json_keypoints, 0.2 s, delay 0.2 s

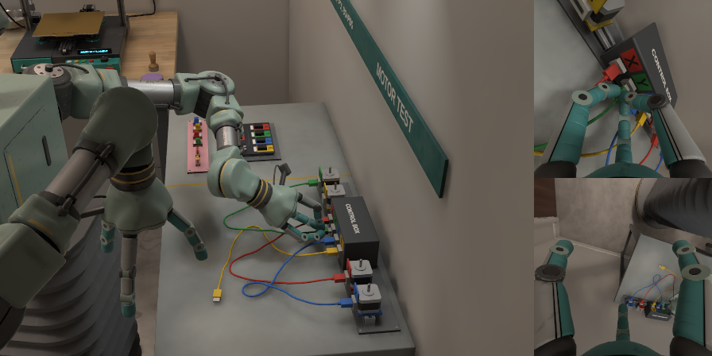R 381 -245 296, 0 0 -100, 0 100 0, 142, tips 0 -82 147, 71 41 147, -71 41 147. L 609 197 50, 77 20 -61, 59 15 79, 4, tips 0 2 143, 13 -5 145, -13 -5 146. Base. Camera 650 -931 914, -11 83 -55, 99 13 -1
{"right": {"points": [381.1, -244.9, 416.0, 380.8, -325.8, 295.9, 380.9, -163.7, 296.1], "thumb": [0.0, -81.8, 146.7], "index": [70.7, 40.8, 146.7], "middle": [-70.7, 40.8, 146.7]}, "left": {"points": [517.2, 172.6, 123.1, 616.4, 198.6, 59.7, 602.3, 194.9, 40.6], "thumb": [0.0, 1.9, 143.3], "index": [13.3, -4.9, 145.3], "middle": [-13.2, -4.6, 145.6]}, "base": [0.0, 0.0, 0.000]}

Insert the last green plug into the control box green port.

{"right": {"points": [381.2, -245.0, 416.0, 380.8, -325.9, 295.9, 380.9, -163.8, 296.1]}, "left": {"points": [523.1, 174.6, 120.2, 621.3, 200.4, 55.4, 609.6, 197.3, 39.5], "thumb": [0.0, -6.6, 138.0], "index": [-6.8, 4.1, 133.3], "middle": [6.2, 3.4, 134.2]}, "base": [0.1, 0.0, 0.000]}
